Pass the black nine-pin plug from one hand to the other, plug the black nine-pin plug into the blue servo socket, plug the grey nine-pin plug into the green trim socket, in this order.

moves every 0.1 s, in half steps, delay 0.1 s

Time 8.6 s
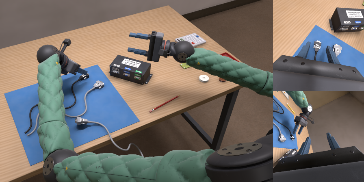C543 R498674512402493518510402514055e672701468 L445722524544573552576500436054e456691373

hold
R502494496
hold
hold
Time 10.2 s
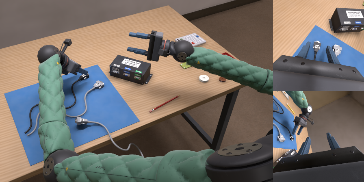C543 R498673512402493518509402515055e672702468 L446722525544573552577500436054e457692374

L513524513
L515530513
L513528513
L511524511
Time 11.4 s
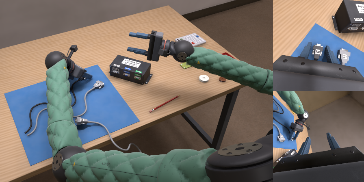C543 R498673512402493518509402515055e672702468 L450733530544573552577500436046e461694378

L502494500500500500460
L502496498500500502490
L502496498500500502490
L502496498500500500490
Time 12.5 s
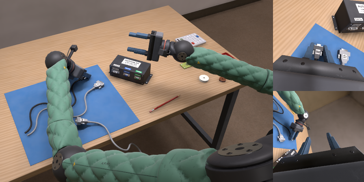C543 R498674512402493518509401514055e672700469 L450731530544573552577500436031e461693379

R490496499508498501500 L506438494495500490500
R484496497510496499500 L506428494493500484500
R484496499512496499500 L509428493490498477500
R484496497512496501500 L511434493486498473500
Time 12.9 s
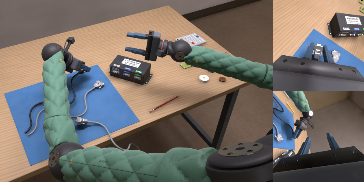C543 R495673512401492515509401508055e671692475 L450719529551571549577489437031e458689380

R484498497512496501500 L511436491486498469500
R484496499510496499500 L511440491486498469500
R484496499512498499500 L509440491484496467500e517480543
R484496497512498501500 L511440491484496467500e519482545
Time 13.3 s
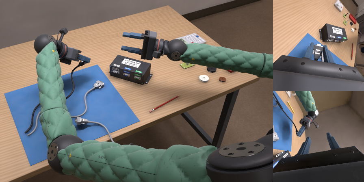C543 R491674513401491512509400499055e669681481 L452706527565562543573465441031e459685385

R484496495512496501500 L511444491484498467500
R484496499512496499500 L511444491484498467500
R484498499510496499500 L511452491484498467500
R484498497510496499500 L509460491484496467500
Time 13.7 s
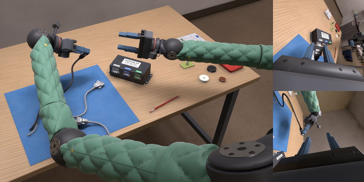C543 R487674513401490509509401490055e666671486 L453695526578549538562442448031e460683388

R484496499512496501500 L509470493486496469500
R484496499512496501500 L509478493486498467500
R484496499512496499500 L509480493484498467500
R482498499510498499500 L511482491484498467500
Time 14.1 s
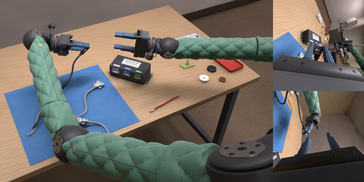C543 R483674514401489505510402483055e662663489 L454690524588533535547423457031e462684391

R480504499510498501500 L509482491484496467500
R476514498508498501500 L507484490484496467500
R470522498 L507480492484496467500
R468530498502500500500 L506482494486498471500
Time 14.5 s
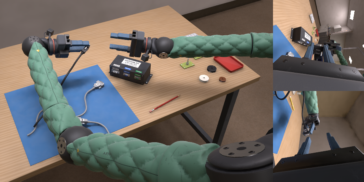C543 R478676514401489503510403476055e655660490 L455687523593515535527409468031e465687391

R470530498 L506484494490498475500
R478522499 L504488496491498481500
R486514497 L504492496495498488500
R494504498
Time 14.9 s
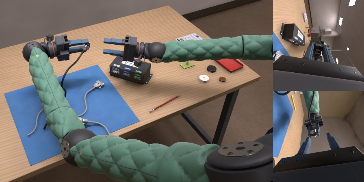C543 R472682515401489502510404476055e648662488 L456685522594502535512404475031e467689391

R500500496 L504494496498500498500
hold
hold
hold
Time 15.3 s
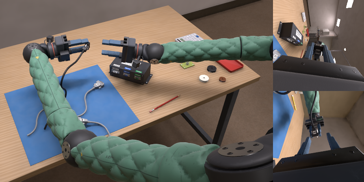C543 R471683514401489502510404476055e648662488 L456685522593501535510403476031e467690391

hold
hold
R504498498
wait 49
R496500498
R488502499
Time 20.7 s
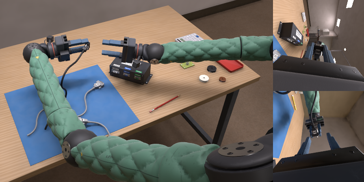C543 R471683515401489503510404476055e648662488 L456684522594501535510403476031e467690391

R476506498
R466510500502500500492
R458510499
R454506499502500502500
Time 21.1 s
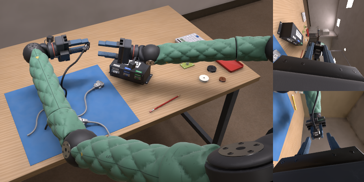C543 R465686515401489502510404475047e639661486 L456684522594501535510403476031e467690391

R458500499
R464496498
R472492498
R480494499
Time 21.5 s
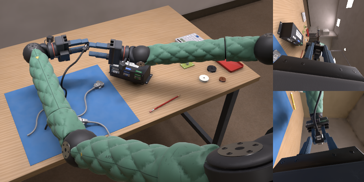C543 R455686515401488502511404475047e629660484 L456684522594501535510403476031e467690391

R488496497
R494498498
hold
hold
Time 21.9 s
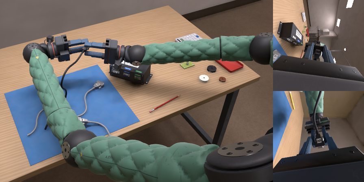C543 R452686515401488502511404474047e627659484 L456684522593501535510403476031e467690391

R502496498500500500460
R502496498500500500460
R502496496500500500460
R504496494500500500466
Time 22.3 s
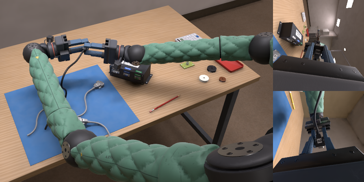C543 R452686516401488502511404474034e627659484 L456684522593500535509403476030e467690391

hold
hold
hold
hold
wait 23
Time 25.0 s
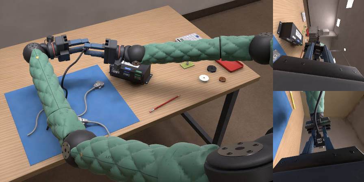C543 R452686516401489502510404474034e627659484 L456684522593501536510403476030e467690391

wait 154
R504494496500500502510
R504494496500500502506
hold
hold
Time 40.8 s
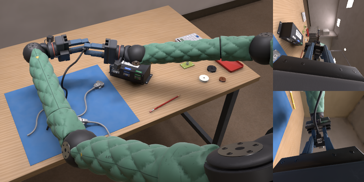C543 R452686516401489503510404475034e627659484 L456684522594501535510403476030e467690391

hold
hold
R504498496
R502498494
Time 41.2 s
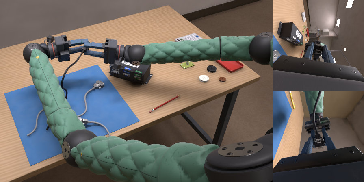C543 R452686515401489502510404474040e627660484 L456685522594501535510403476031e467690391

hold
R502498494
R502498496500500500461
hold
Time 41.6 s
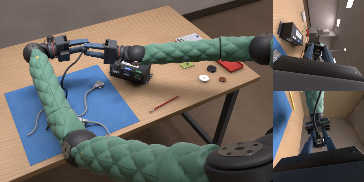C543 R452686515401489502511404475040e627660483 L456684522594501535510403476031e467690391

hold
hold
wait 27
L504494498500500500519
hold
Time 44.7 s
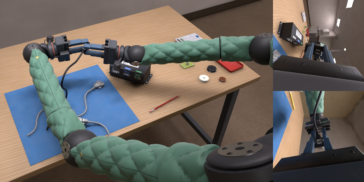C543 R452686515401488502511404474029e627660483 L456684522594501535510403476031e467690391

hold
L502496498
L500498496
L492496493
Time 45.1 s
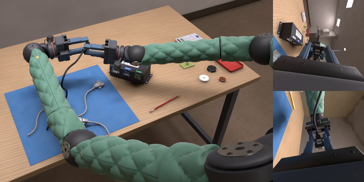C543 R452686515401489502510404474029e627660483 L456684522594501535510403476050e467690391

L479494489
L459490481500498502500
R504498496496502500500 L444484472500496502500
R506502496492504493500 L440466466500490500500
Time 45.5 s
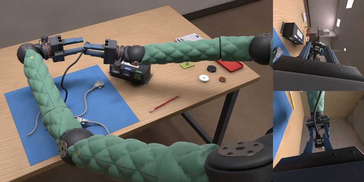C543 R452686515401489503510404475029e627660483 L447683519593501537511403476050e463686389

R508508497489504487500 L444448466502486500500e481486489
R512512499483508483500 L450434467500482500500
R512516497477510478500 L464432472500482500500
R512522495476510474500 L474444476500484500500
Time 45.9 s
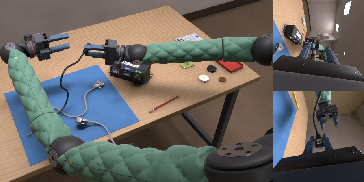C543 R454690515400502509497401487029e631662484 L436671512588501548513403478050e458688380

R513520491476510474500 L487466485500490500500
R513524489476510474500 L494482494
R513522491476510474500
R513520493476510474500
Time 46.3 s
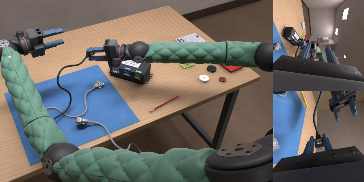C543 R456695515404523514477403505029e633668482 L434667511586501551514403478050e456688377

R516518495476512474500
R516518493476512474500 L504494496
R517518491476510474500
R515518493476510474500
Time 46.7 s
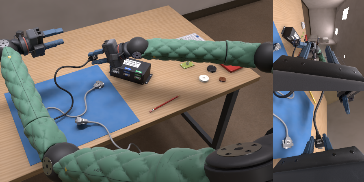C543 R459700515411544516461411525029e633667483 L434667510586501551514403478050e456688377

R516518493478510474500
R516520493476510472500
R516516493476510472500 L502496498
R516516493476510474500
